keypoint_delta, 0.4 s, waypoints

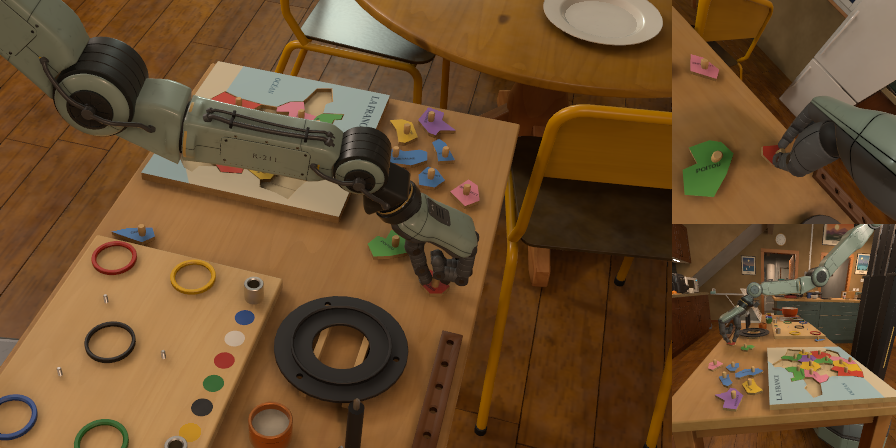R 189 990 951, 0 100 0, 100 0 0, 0, tips 20 42 149, 21 72 150, 8 52 90, -14 49 80. Base. Camera 1019, 3 68 73, 100 -4 0

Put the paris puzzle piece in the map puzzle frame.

R500496500499500501499500501t500507498i501493498m500500498r500500497
